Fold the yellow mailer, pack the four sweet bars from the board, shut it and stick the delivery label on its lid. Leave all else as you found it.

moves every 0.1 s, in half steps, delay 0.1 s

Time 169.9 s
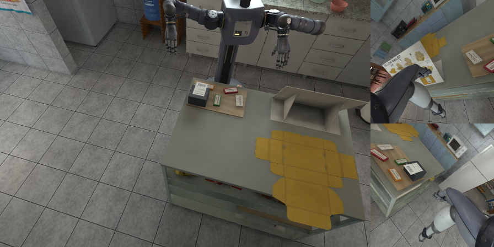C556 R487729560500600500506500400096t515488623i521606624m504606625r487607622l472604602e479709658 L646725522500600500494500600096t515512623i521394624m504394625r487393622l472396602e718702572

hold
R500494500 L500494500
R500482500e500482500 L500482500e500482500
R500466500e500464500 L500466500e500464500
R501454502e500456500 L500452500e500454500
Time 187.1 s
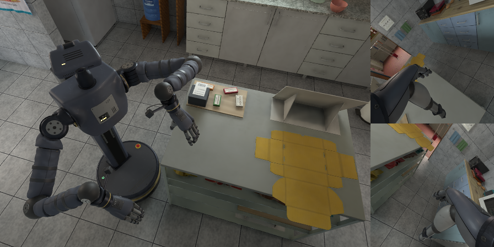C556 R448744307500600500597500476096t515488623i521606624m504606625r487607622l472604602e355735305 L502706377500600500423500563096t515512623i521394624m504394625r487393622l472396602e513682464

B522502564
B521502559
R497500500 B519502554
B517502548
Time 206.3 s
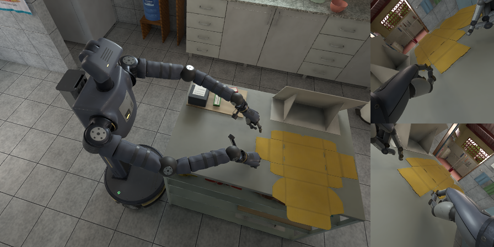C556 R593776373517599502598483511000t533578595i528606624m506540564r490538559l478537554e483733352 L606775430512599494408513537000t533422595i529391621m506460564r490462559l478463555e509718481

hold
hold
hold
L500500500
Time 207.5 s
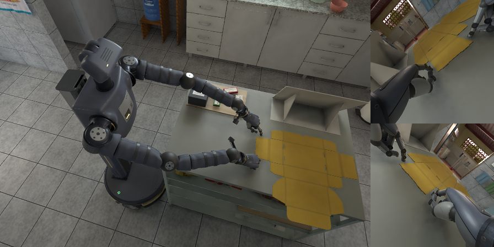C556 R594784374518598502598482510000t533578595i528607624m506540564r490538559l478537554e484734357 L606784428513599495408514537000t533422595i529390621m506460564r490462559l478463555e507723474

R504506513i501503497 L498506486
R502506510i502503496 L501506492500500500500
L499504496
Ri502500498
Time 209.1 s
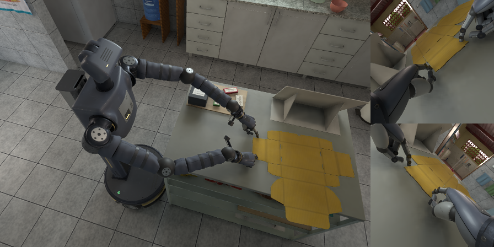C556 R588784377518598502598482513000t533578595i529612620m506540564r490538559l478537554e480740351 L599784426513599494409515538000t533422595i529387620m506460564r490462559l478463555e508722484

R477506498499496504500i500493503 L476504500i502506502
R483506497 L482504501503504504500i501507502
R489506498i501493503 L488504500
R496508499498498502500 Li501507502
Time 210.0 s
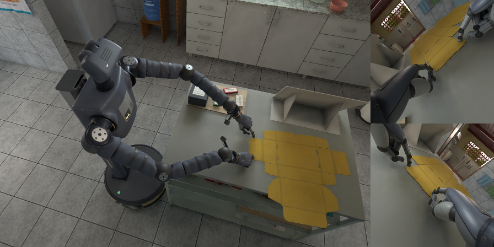C556 R584784376517598503597482515000t533578595i529610621m506540564r490538559l478537554e476744346 L594784427513599494410514541000t533422595i530389621m506460564r490462559l478463555e507721491

R465508488499494504500 L457506497503506504500
R453508486499494504500i500493503e470518456 L444506495503508504500
R448508482499492504500 L440506492503508504500i500507503
R448506482499492506500 L438506492503508504500
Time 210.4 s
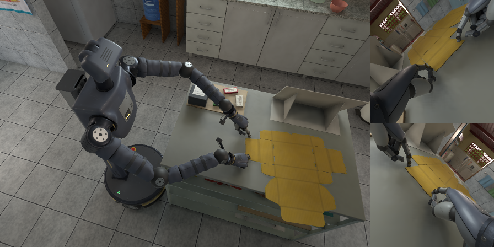C556 R576784374517598503597483519000t533578595i529610621m506540564r490538559l478537554e470748337 L585784426513599494411514544000t533422595i529390621m506460564r490462559l478463555e505721499

R448508482499492506500 L438506492503508504500i500507502e491496532
R451508484497492505500 L440508494503508504500e491496530
R451508484497492505500 L440508494503508504500i501505501e492498526
R453508484499494506500 L442506494501508506500i501505501
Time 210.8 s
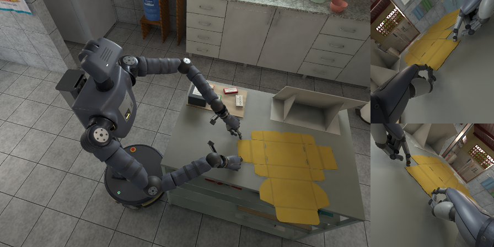C556 R566784371516599504596484525000t533578595i529610622m506540564r490538559l478537554e462751329 L572784424512599494414514548000t533422595i528391622m506460564r490462559l478463555e503721506

R461508486499494506500i499493502 L452506494
R472508489 L467508496503504504500
R483508493 L481508497
Li500505502
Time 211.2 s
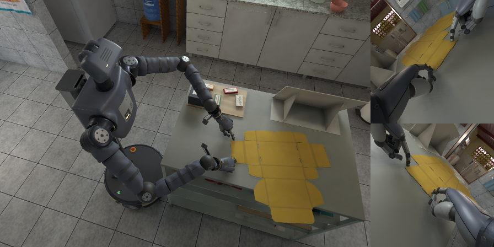C556 R559784369515599504595485528000t533578595i529610621m506540564r490538559l478537554e458752325 L564784423511599493415513551000t533422595i529391621m506460564r490462559l478463555e502721509

hold
L498506500
R497508496 L496506501i501505502
R487508494499496504500 L484506499503502504500
R472508489 L469506497503504504500i501505502
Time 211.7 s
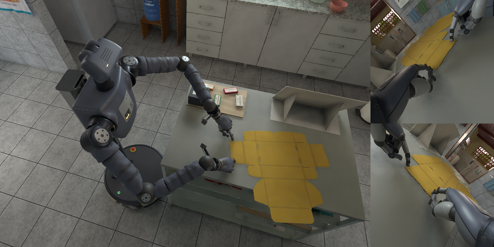C556 R558784369514599505595485529000t533578595i529610621m506540564r490538559l478537554e457752324 L562784423511599493415513552000t533422595i529390621m506460564r490462559l478463555e502721510

R459508487497494505500 L454506494502506502500
R451508484497492505500 L444506493502508502500
R440506482499490504500 L434506491503510504500
R430506480499490506500i500492502 L421506491503512506500e493498515
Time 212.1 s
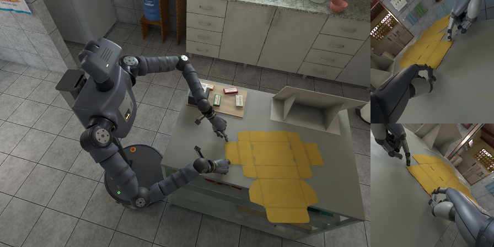C556 R549783366514599505593486533000t533578595i529610621m506540564r490538559l478537554e452753320 L553783422510599493418513555000t533422595i529390622m506460564r490462559l478463555e500722512

R423506477497490507500 L417506492503518504500e493492517
R421506477497488507500 L417506492505524503500e491496520
R423508477497486507500 L420506493505526505500e491500518
R425508476497484507500i500493502 L422506493503528506500e493494515
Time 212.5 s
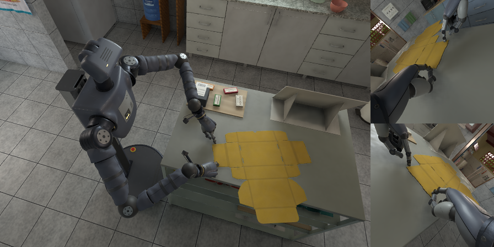C556 R533783362512599505591487540000t533578595i529609621m506540564r490538559l478537554e440752310 L536783420509599493426511566000t533422595i529390622m506460564r490462559l478463555e498722517

R427508476497482507500 L424506493503528504500
R427508476497482505500i500492503 L424506493505526503500
R427508476497482505500i500491503 L423506491505526505500i501505501
R427506476497482507500i500491503 L423506491505528505500
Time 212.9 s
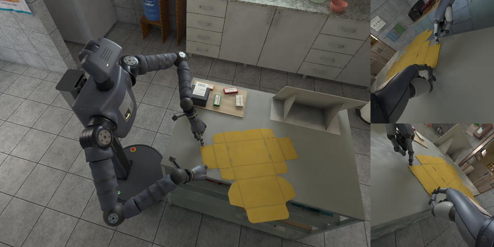C556 R516783357510599505584489552000t533578595i529610621m506540564r490538559l478537554e424744299 L518783418506600492442510581000t533422595i529390621m506460564r490462559l478463555e496722520

R427506476497482507500i500492503 L425506490505528503500
R427508476497482505500i500492503 L425506488505526503500e507494493
R427508478497482505500 L425504488505526503500
R429506478497482507500 L427504488505526503500i501506502
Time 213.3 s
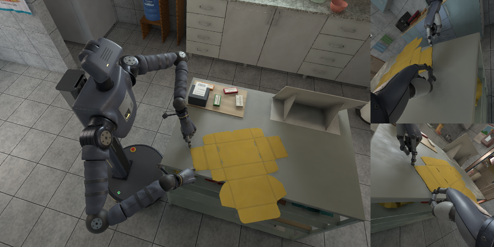C556 R501783352508600506577490563000t533578595i529608622m506540564r490538559l478537554e412734292 L502783415504600492458508590000t533422595i529390621m506460564r490462559l478463555e496721520

R444504481497486505500 L439506490505522503500
R459506487497488505500i500495502 L456506493504516501500
R466506490499490504500 L464506494504514501500
R470500491498492502500i500503499 L467506496505512503500
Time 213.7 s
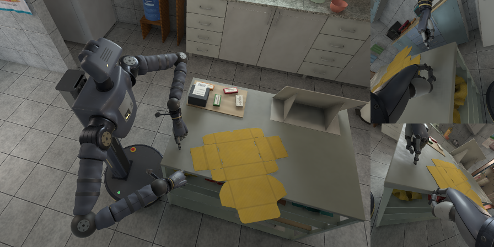C556 R492784349506600505572492569000t533578595i529603624m506540564r490538559l478537554e407726289 L493783413503600493469508595000t533422595i528391621m506460564r490462559l478463555e497722519

R483494485i500506498 L475502506505510503500
R496488478500500500500i500506498 L485496521504508501500
R501470480500502500500 L494474523
R502452486i500501499 L499454518
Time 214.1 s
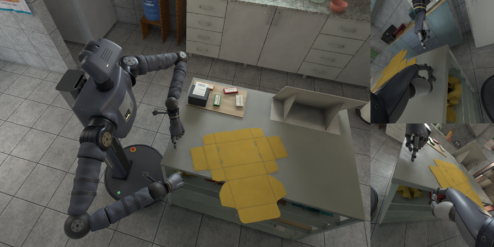C556 R489780345505600505571493570000t533578595i529609622m506540564r490538559l478537554e403717287 L489780416501600494475506597000t533422595i530395623m506460564r490462559l478463555e497719521

R501462494500502500500 L500462510502502500500i500497499e503464508
R500486498 L498484502i499495499
Li499495499
hold
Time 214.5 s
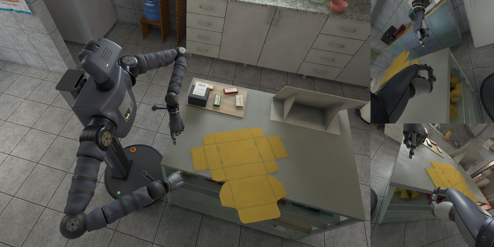C556 R489775344506600505571493570000t533578595i529609621m506540564r490538559l478537554e403714286 L488775417501600495476505597000t533422595i529391622m506460564r490462559l478463555e497715522

hold
hold
L500500502
L500502502
hold
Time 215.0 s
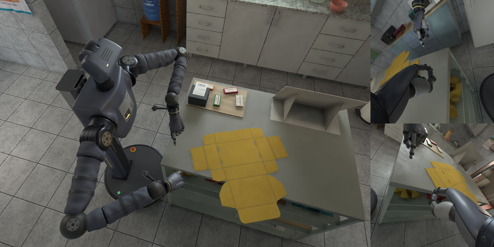C556 R489775344505600505571493570000t533578595i529609621m506540564r490538559l478537554e403714286 L489775417501600495475505597000t533422595i529390622m506460564r490462559l478463555e497715522

hold
hold
B500500496
B500500482
B500500464
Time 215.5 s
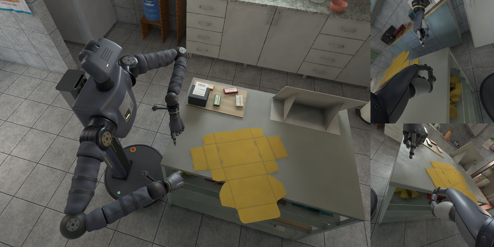C556 R489776343505600505572493569000t533578595i529610621m506540564r490538559l478537554e400714286 L489776417501600495476505597000t533422595i529390622m506460564r490462559l478463555e499715520

B500500451
R497500497 B500500449
B500500458
L500500500 B500500476
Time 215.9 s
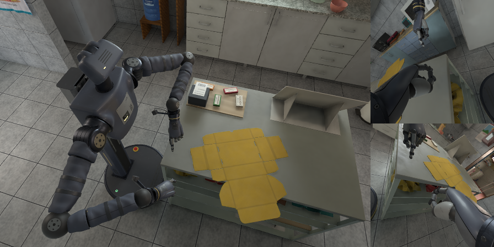C556 R476776331506600504581493558000t533578595i529609621m506540564r490538559l478537554e380714288 L486775404501600495490505599000t533422595i529390622m506460564r490462559l478463555e511715505

hold
R503500503 L501500504
hold
hold
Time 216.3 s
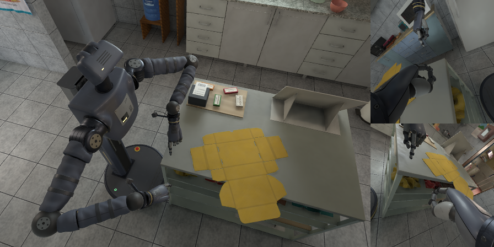C556 R474776330506600504582493556000t533578595i529610621m506540564r490538559l478537554e378714288 L486776402500600495493505600000t533422595i529390622m506460564r490462559l478463555e512715503

hold
R510500505 L532500507500492500500
R523498511 L567500516497484499500
R531498514500502500500 L588500521497478499500
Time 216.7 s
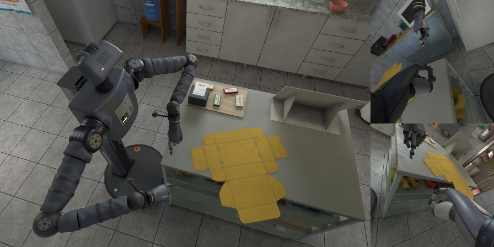C556 R475776330506600504582492556000t533578595i529609621m506540564r490538559l478537554e380718288 L491775403501600495488506599000t533422595i529390622m506460564r490462559l478463555e511714507

R533498514 L596500525497474499500
R534498513500502500500 L600498524497474499500
R537498514 L599498522499474496500e491484522
R540498516500502500500 L602500523499474496500
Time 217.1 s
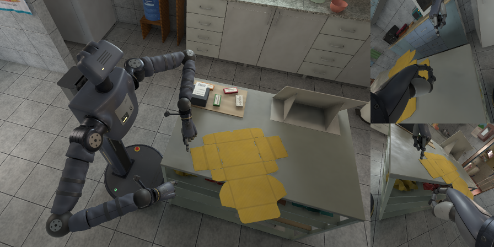C556 R483775333506600504583493555000t533578595i529609621m506540564r490538559l478537554e387728290 L512775408503600493470508595000t533422595i529390622m506460564r490462559l478463555e508711514

R540498517 L602500523497474499500
R541496519 L602500525497474499500
R541496519500502500500 L602500525497474497500
R542498517 L602500525499474496500
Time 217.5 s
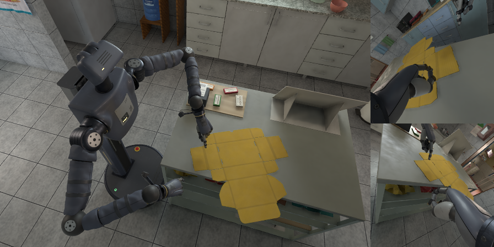C556 R490775337506600504584493554000t533578595i529610621m506540564r490538559l478537554e395735292 L532775413505600492454509588000t533422595i529390622m506460564r490462559l478463555e507710515

R541498515500502500500 L602498523499474496500e507496489
R542498517 L604498522497474497500e508496487
R542498517499502498500 L604500524497472499500e510500481
R540498517 L602500525497472499500e513502476
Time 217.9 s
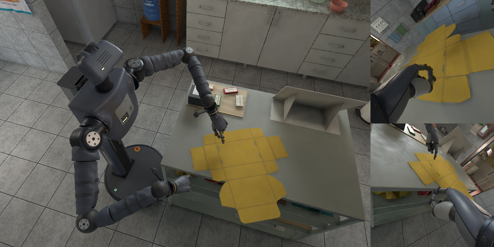C556 R500774340506600504584493553000t533578595i529610621m506540564r490538559l478537554e405740295 L555775418509599492438512577000t533422595i529390622m506460564r490462559l478463555e508710514

R540498517500502500500 L602498525499474496500e515504471
R540496517 L604498524499474496500e516504467
R540496517500502500500 L604498524497472497500e516506462
R538498516 L604498522497472497500e518506455
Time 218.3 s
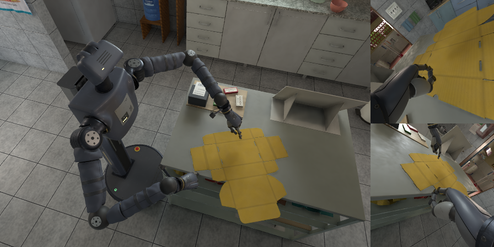C556 R509774344506600504585493552000t533578595i529610621m506540564r490538559l478537554e415744298 L578775424511599492423513563000t533422595i529390622m506460564r490462559l478463555e511710508

R535498515500502500500 L604500522499474496500
R532498512 L602498523499474496500
R529498511499502498500 L597498522499474496500
R525498510 L585500518499478496500
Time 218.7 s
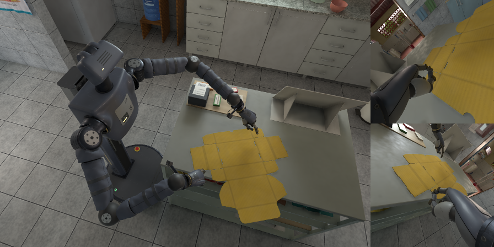C556 R517773347506600504586493551000t533578595i529610621m506540564r490538559l478537554e423746302 L601775429514599493412516545000t533422595i529390622m506460564r490462559l478463555e515712496

R520498510 L569500514499482498500
R513498506 L539500509499490498500
L511500502
hold
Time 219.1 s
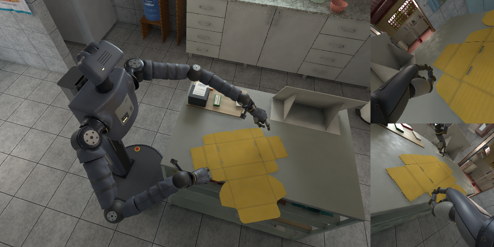C556 R522773349506600504586493551000t533578595i529610621m506540564r490538559l478537554e428746304 L616775432515599494407517533000t533422595i529390622m506460564r490462559l478463555e517715482

hold
hold
hold
R499500498
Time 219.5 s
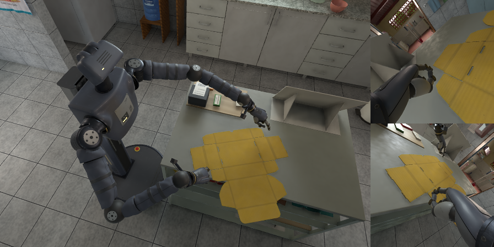C556 R522773349507600503586493550000t533578595i529610621m506540564r490538559l478537554e428746304 L616775432516598494407517533000t533422595i529390622m506460564r490462559l478463555e517715482

R499500498 L499500498
hold
hold
L500500500
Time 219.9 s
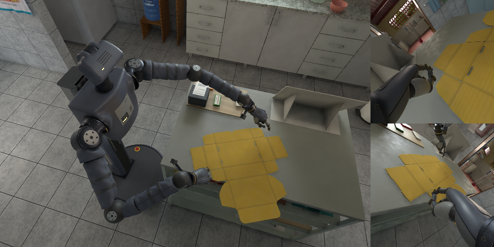C556 R522773349507600503586493550000t533578595i529610621m506540564r490538559l478537554e428746304 L616775432516598494407517533000t533422595i529390622m506460564r490462559l478463555e517715482

hold
R500510500 L499510498
R498530501 L499528496
R500540500 L498538494
R500536500 L498536494
